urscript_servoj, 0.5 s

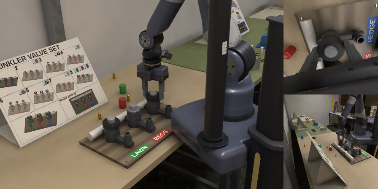R joints -31 28 119 0 32 -92, 317 155 87, 0 0 -100, -84 -55 0, 58. Torso joints 541. Base. Camera -694 640 646, 82 -36 -44, -42 -91 -5
servoj([-0.5416, 0.4958, 2.0845, -0.0013, 0.5632, -1.6101])
rq_move(121)
set_torso([0.541])
set_base([0.000, 0.000, 0.0000])

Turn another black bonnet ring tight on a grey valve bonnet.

servoj([-0.5457, 0.4979, 2.0852, -0.0127, 0.5571, -0.5565])
rq_move(144)
set_base([0.000, 0.000, 0.0001])
